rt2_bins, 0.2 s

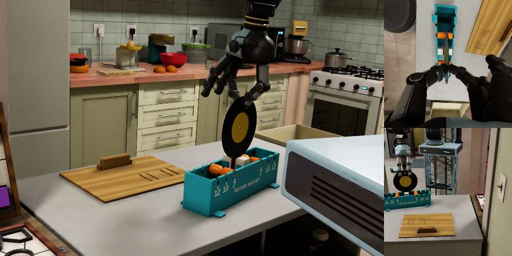R 696 2 265, 9 5 -99, 87 48 10, 0, tips 0 -11 175, 30 94 176, 0 8 177, -30 94 176. Camera -338 605 486, 88 -40 -25, -40 -92 7

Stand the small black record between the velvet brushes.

0 128 128 113 129 127 128 255 128 128 128 128 128 128 128 128 128 128 128 128
